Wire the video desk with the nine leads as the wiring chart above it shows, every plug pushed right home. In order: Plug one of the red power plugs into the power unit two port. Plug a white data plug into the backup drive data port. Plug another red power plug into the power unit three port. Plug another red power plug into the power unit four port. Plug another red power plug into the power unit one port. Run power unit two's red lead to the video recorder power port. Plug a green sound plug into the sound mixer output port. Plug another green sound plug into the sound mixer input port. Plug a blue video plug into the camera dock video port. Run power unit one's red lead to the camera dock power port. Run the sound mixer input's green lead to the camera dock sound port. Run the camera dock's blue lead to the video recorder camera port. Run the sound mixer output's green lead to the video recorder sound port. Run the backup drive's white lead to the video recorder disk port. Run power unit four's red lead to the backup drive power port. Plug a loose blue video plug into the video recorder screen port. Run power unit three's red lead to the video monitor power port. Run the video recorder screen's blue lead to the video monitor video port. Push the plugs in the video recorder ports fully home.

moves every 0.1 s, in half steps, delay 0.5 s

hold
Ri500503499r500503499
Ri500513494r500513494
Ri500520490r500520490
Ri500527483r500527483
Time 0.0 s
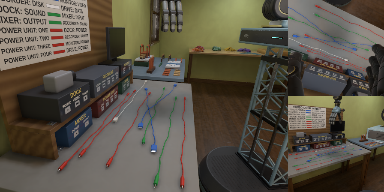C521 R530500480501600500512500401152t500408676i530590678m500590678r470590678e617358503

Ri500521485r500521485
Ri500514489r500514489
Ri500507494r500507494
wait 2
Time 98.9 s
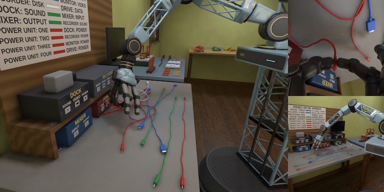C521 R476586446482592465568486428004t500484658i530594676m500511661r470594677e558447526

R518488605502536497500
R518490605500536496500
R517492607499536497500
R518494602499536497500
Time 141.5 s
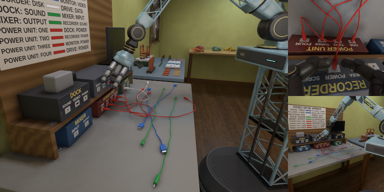C521 R465571482459591488493484402019t500478658i530622659m500520661r470623658e569423508

Rt500511492i500495505m500480486r500494505
Rt500517488i500491507m500472479r500492506
R497498501t500516490i500491507m500474482r500492506
Rt500517490i500492506m500473483r500492506
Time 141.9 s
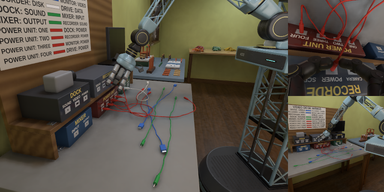C521 R464573482452586484511488401010t500482658i530625657m500515660r470624657e568424512

Ri500492505r500492505
Ri500492505r500492505
Ri500492505r500492505
Ri500492505r500493504
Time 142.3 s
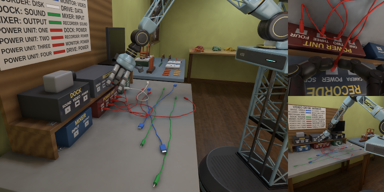C521 R463573482452586484511488401005t500484656i530618663m500512658r470618662e568424512

Ri500492505r500493504
R497498498500504500500i500493504r500494504
R496498495498510499500r500495503
R494498494499514497500r500494503
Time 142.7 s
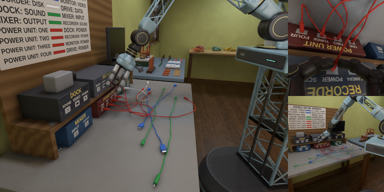C521 R463573482452586484511488401005t500484656i530609669m500512658r470609668e568424512

R491498495501512498500
R488498498
R485498498500502500500
R481498501
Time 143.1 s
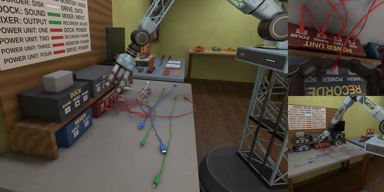C521 R463573482452586485509487401005t500484656i530599675m500512658r470600673e568424510

R478496501
R476496502
hold
hold
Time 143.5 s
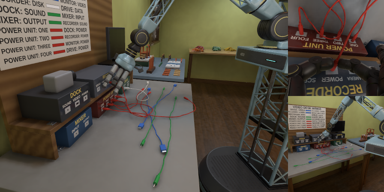C521 R463573481452587488502487401005t500484656i530598675m500512658r470595676e568424505

R491500500t500509495m500484491
R497500501t500501500m500497500
R497500501t500499500m500499500
R497502501m500499500
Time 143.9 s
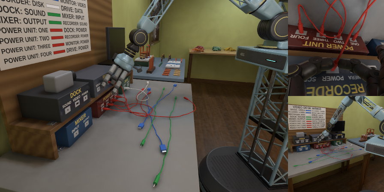C521 R461573482452587488501487401005t500484656i530598675m500512658r470595676e567424506

R497502501t500500499m500500499
Rt500499499
Rt500496500m500503499
hold
